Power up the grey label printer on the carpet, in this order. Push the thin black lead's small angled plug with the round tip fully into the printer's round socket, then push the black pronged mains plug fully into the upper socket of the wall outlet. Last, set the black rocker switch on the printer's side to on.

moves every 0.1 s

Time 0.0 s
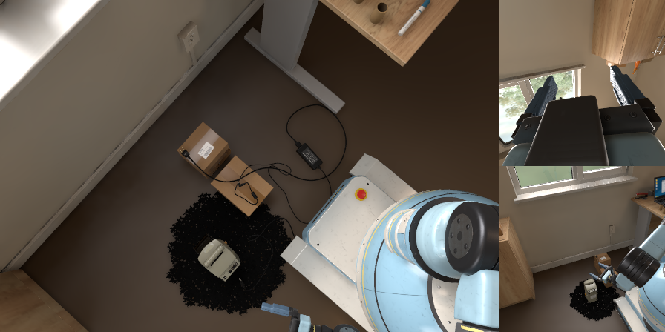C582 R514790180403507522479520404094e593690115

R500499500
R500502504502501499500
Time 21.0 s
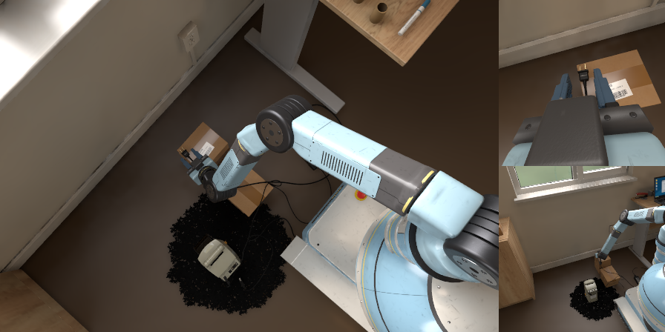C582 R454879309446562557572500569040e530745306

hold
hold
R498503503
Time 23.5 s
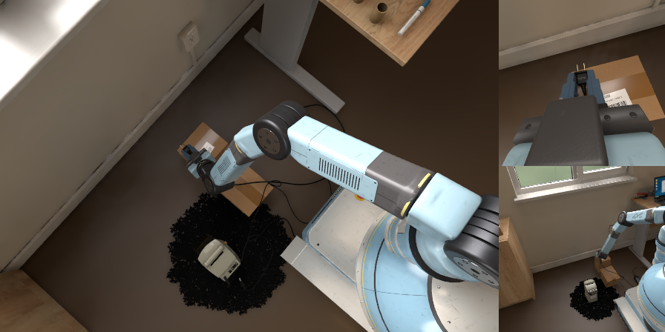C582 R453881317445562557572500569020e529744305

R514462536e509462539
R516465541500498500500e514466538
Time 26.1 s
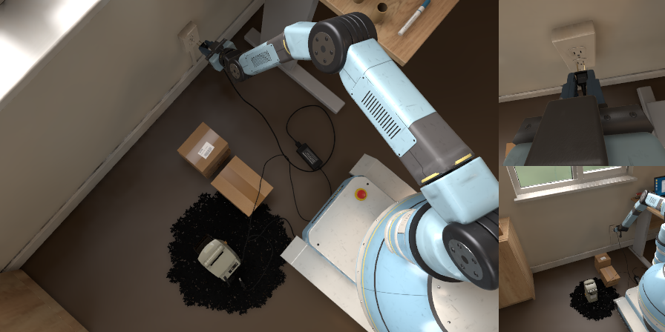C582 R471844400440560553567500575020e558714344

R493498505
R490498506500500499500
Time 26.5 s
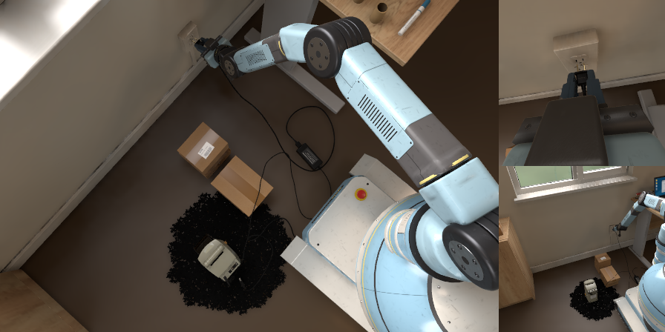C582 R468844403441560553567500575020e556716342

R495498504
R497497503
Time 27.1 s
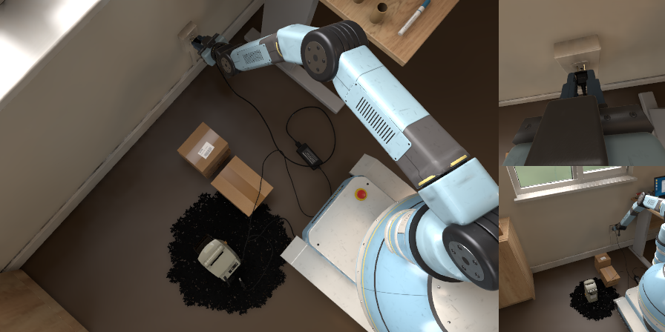C582 R465844405441560553567500575020e555717341

hold
hold
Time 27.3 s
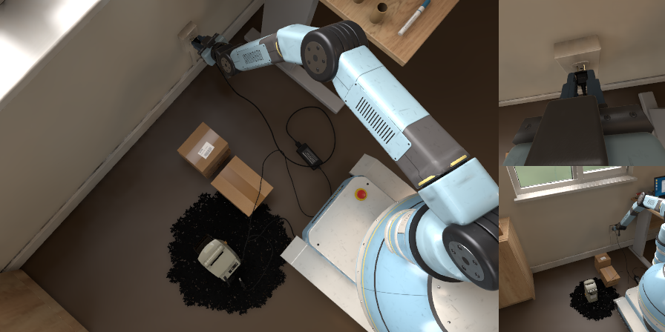C582 R465844405441561553567500575020e555717341

hold
R498498502
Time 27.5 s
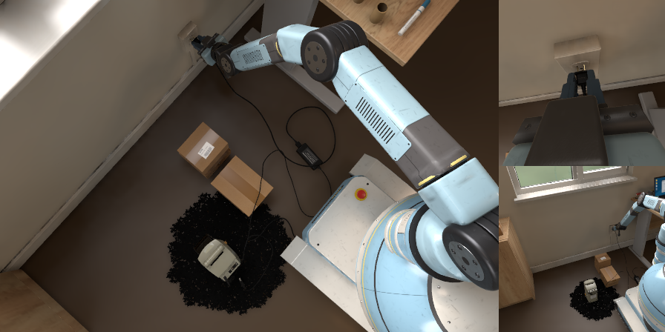C582 R465844405441561553567500575020e555717341

R497498503
R496498504
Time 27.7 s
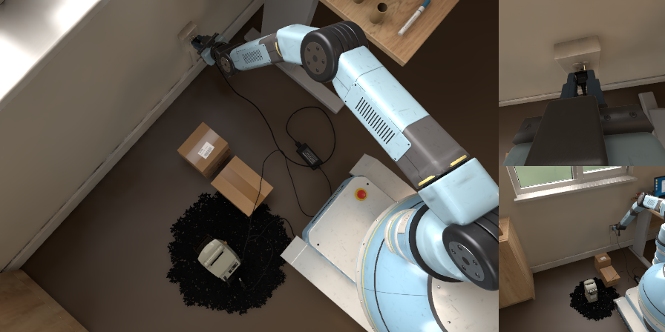C582 R465845405441561553567500575020e554718341

R494498505
R494498505
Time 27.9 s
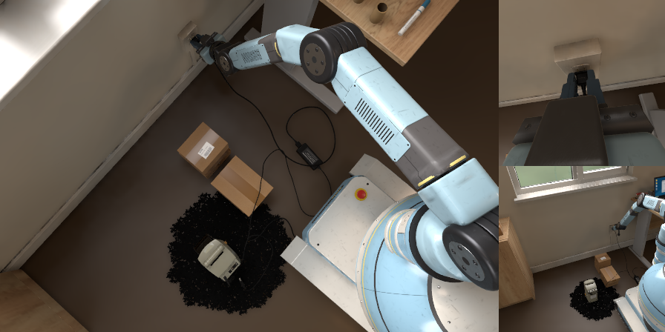C582 R464845406441561553567500575020e554718340

R494498505
R493498506
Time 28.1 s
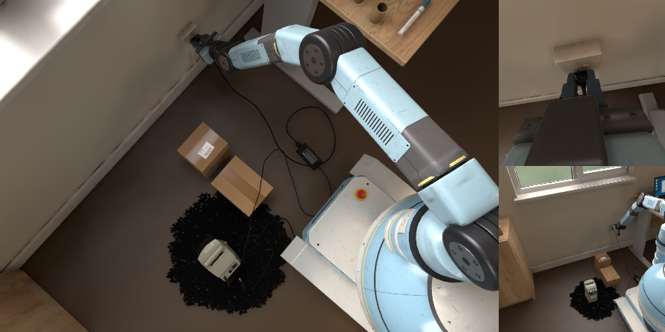C582 R464845406441561553567500575020e554718340

R492498507
R491498508
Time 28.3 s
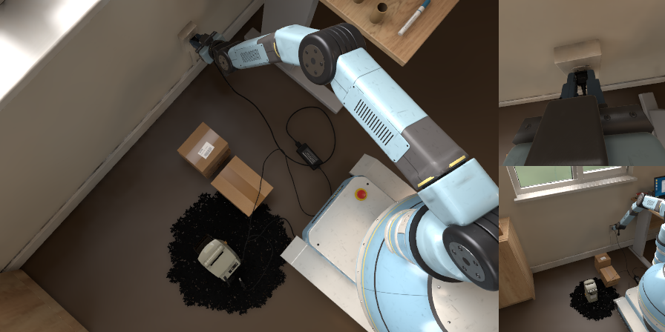C582 R463845406441562552567500575020e553719340

R490498509
hold
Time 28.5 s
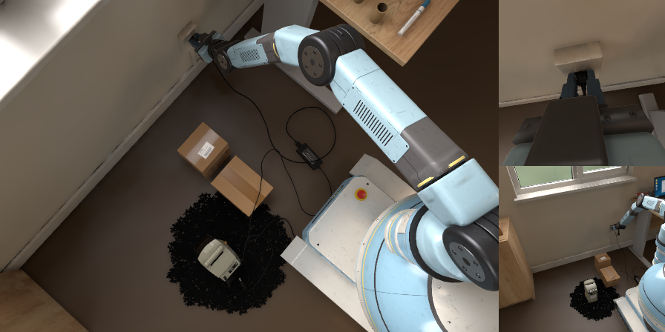C582 R463845407441562552566500575020e553719339

hold
hold
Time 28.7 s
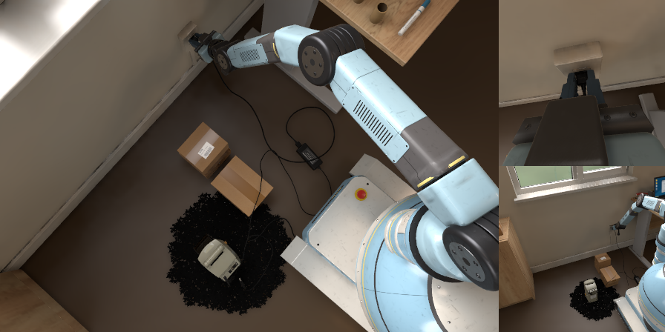C582 R463845407441562552566500575020e553719339

hold
hold
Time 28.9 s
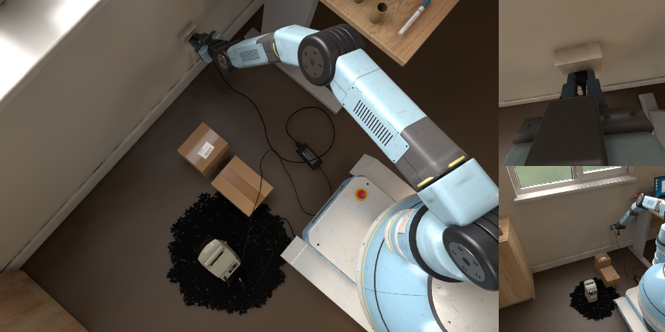C582 R463845407441562552566500575020e553719339

R494497505501500502500
R496497504
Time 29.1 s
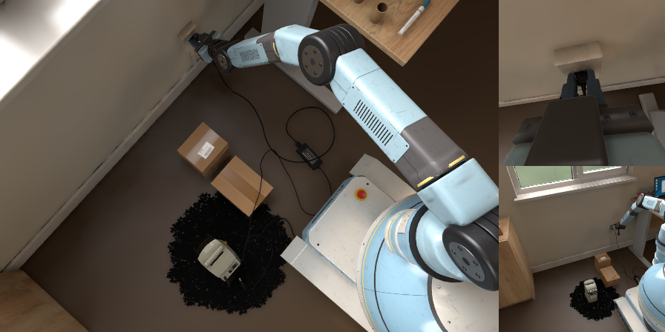C582 R463845407441562552566500575020e553719340

R497497502
R499497501
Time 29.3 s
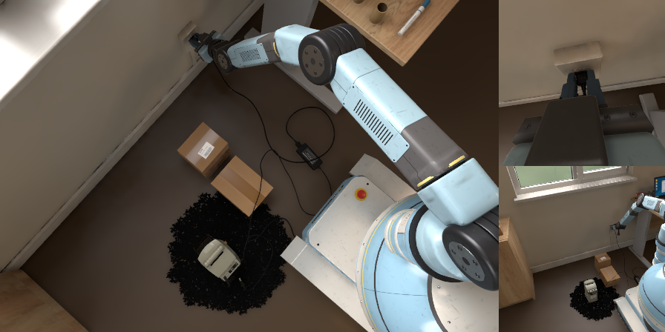C582 R463845407441562552566500575020e553719340

R501497499
R502497498
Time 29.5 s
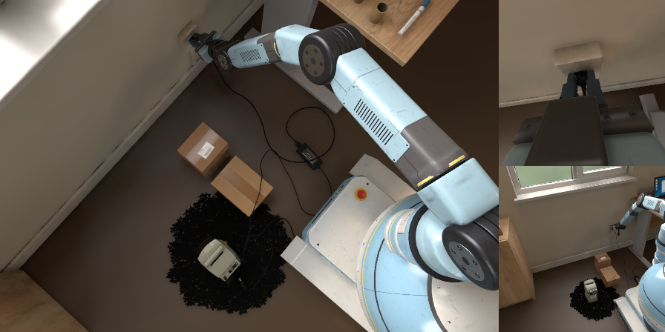C582 R463845407441561552566500575020e554719340

hold
hold
hold
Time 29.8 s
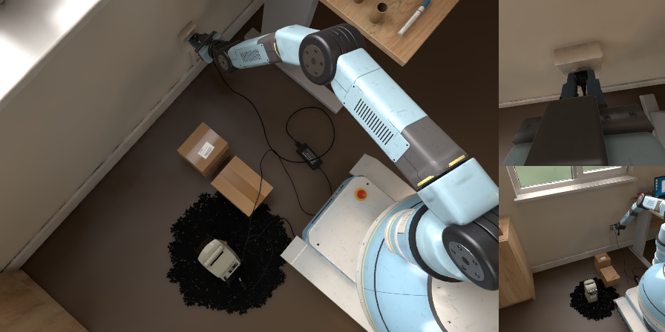C582 R463845407441561553566500575020e554719340

hold
R501498499500500500516
hold
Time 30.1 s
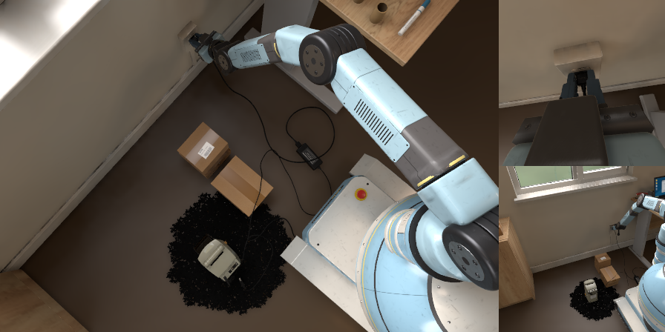C582 R463845407441561553566500575020e554720340

hold
hold
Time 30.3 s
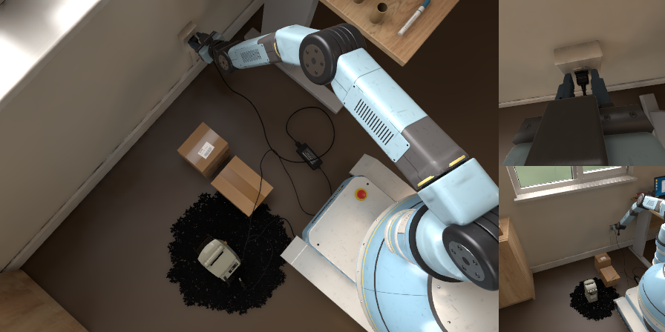C582 R463845406441561553566500575036e554719340

R501497499
R504493497
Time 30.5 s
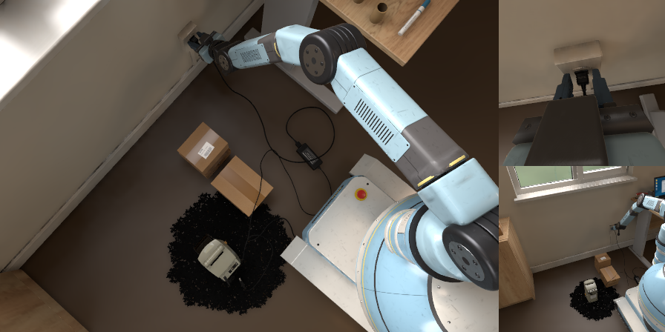C582 R463844406441561553566500575036e554719340

R508489492500500500497
R514486480499501500500
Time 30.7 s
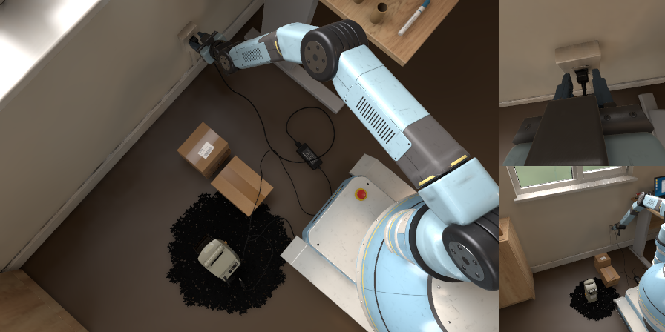C582 R465843405441561553566500575036e555716341

R518485468496502499500
R520487457493504498500e499462506
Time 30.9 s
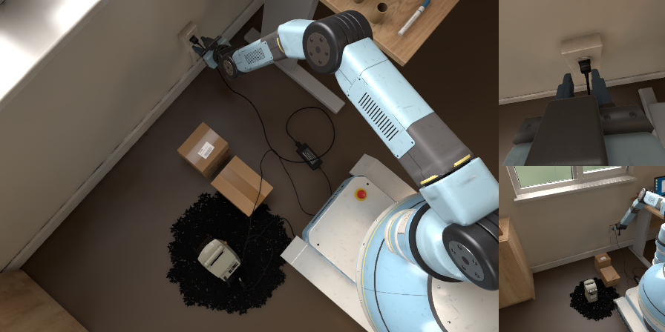C582 R468840398441562552567502574033e555708343

R519490451491506498493
R516494447488508497500
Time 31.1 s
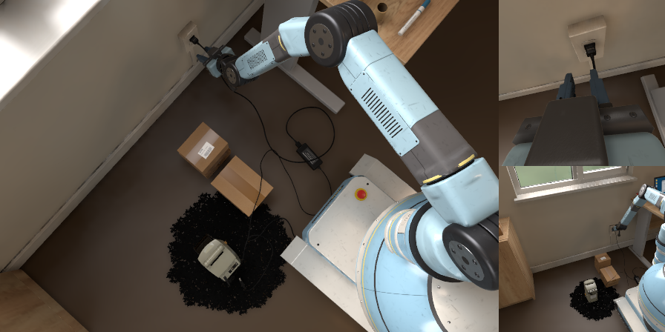C582 R472838388444566550570505571026e554700344

R513498445485509495500
R512501444485510495500
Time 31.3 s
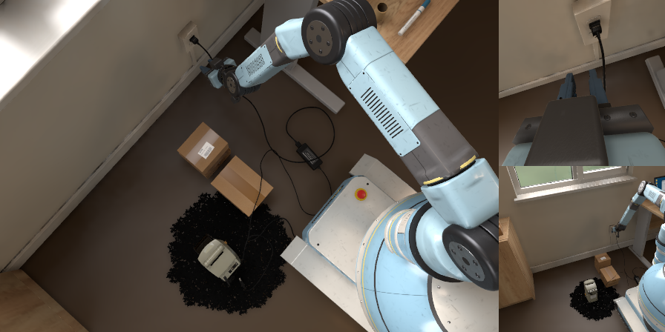C582 R474837376449573547575510565026e551694342

R511502443485510495495
R509503443487509495500
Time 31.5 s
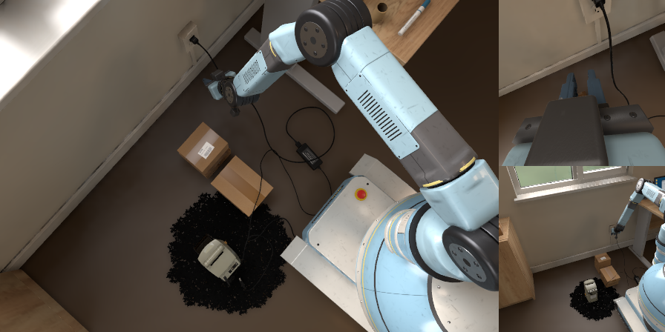C582 R477838365455579542580515558021e547689339

R508504442489509494500
R507505441490508494500e476491479
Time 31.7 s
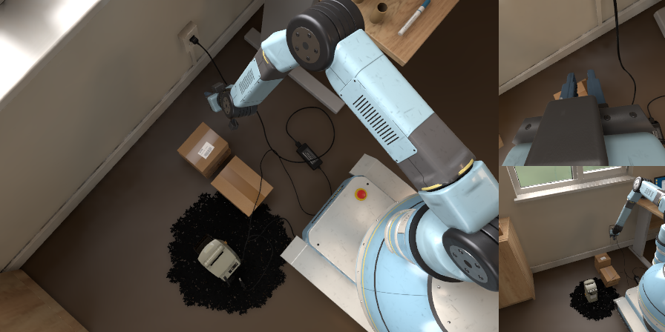C582 R478839353460583538584516552021e542686335

R506505441491508495496
R506505442492507495500
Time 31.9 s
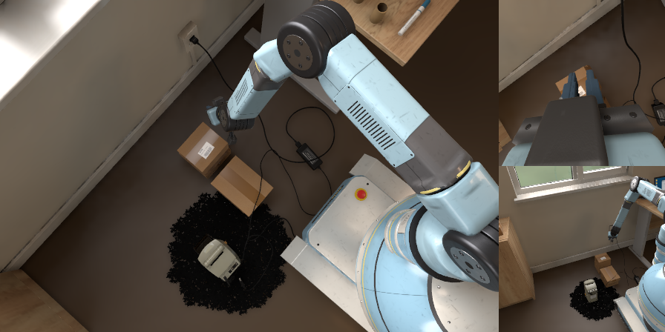C582 R479840340465587535587516546017e537685331

R505506441493506495500
R506507442494506495500
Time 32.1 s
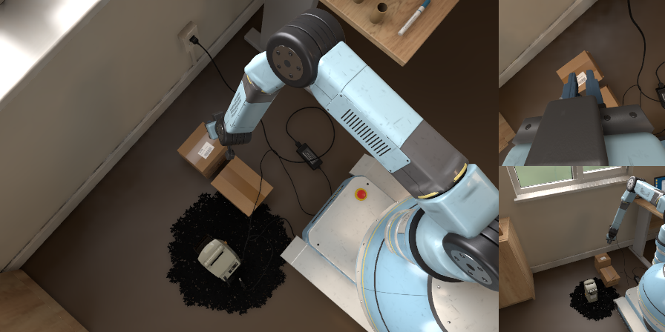C582 R480842328470590532590516541017e532684326

R505508442495506495496e477505476
R504508443497505496500
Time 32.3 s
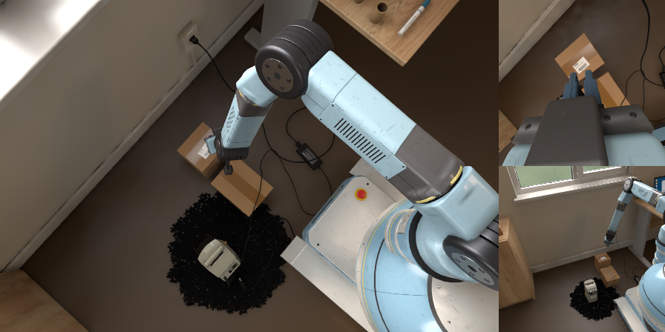C582 R481844315474592529592514536013e527685321

R504508443497505496500
R503508443498504496500
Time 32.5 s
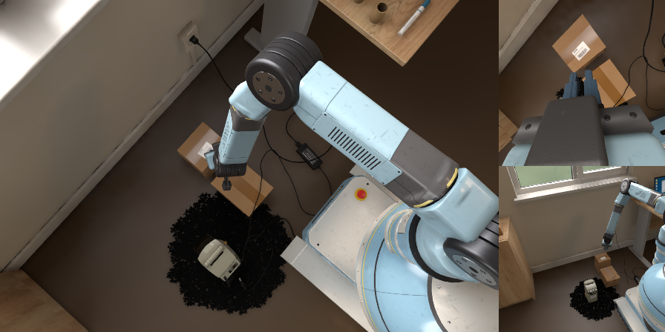C582 R481845306477593529593513534013e522687316

R504509444499504496497
R504510443499504497500e480516470
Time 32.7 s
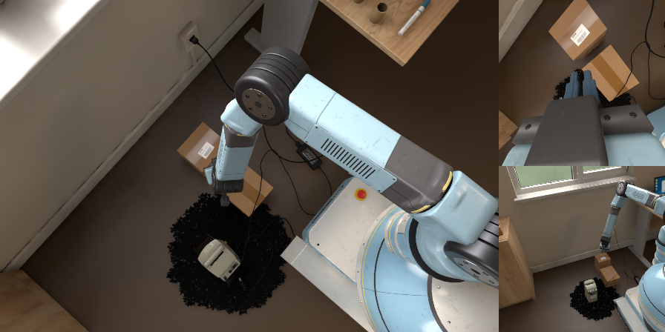C582 R482848291482594528595510530010e517689309

R503510444500503497500e481518469
R502511444502503497500e480520465
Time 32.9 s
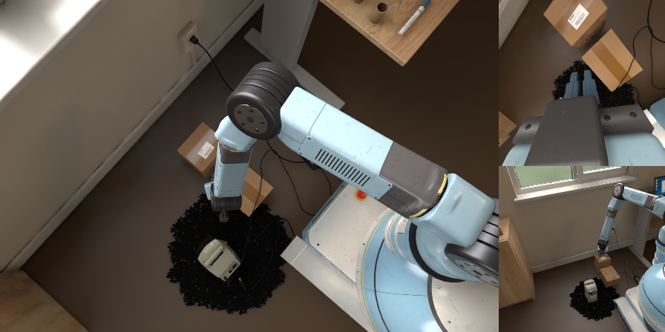C582 R483850280484595528596508527010e513693303

R501511444502503498500
R502512445503503498500
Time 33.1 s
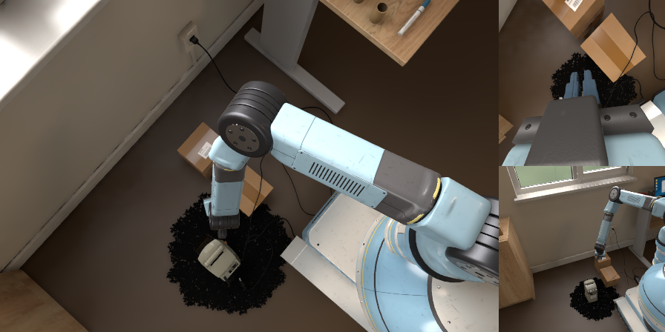C582 R483853268487594530597506525010e509697295

R502512446503503498497
R502513445504502498500
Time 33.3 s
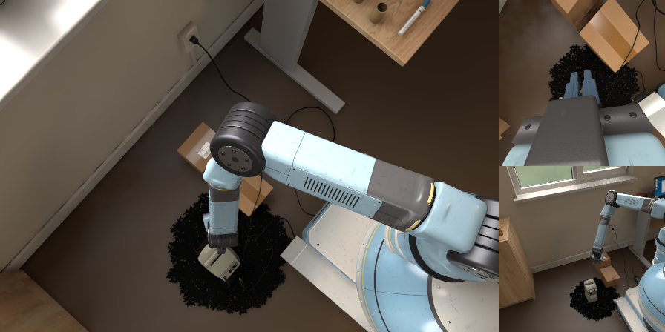C582 R483855259488594532597504524010e504702285

R501514447505502499490e487526454
R501515446506502500500e490529451
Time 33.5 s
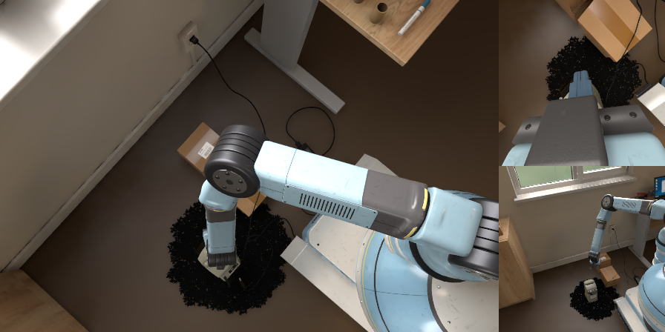C582 R483859245490593536598502522000e501707275

R500516448506502500500
R500517447507501500500
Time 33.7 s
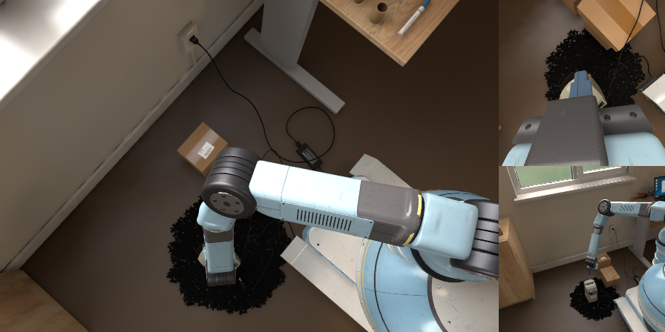C582 R483862236491591539598501521000e499713264

R500518449508501501500
R500520450509501502500
